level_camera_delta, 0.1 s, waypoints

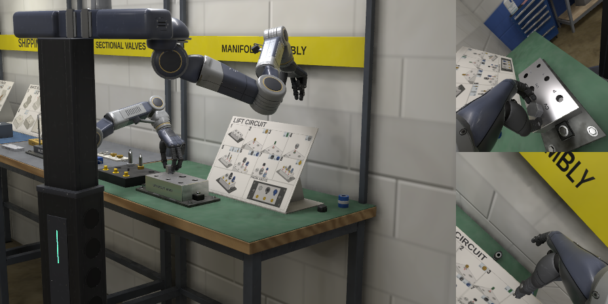R 215 220 2223, 0 100 0, 62 0 79, 96, tips 15 -12 123, 24 105 124, 6 106 125, -10 40 66, -21 39 60. L -210 478 2298, 0 100 0, -67 0 74, 39, tips 16 -20 124, 24 -74 125, 6 -74 125, -10 -40 61, -22 -40 54. Base. Camera 571, 0 18 98, 100 0 0

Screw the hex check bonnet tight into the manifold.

R501500500500499500500t500500500i499500500m500500500r500500500l500500500 L500500500500424500501t499500500i500500500m500500500r500500503l501501504 B500500500
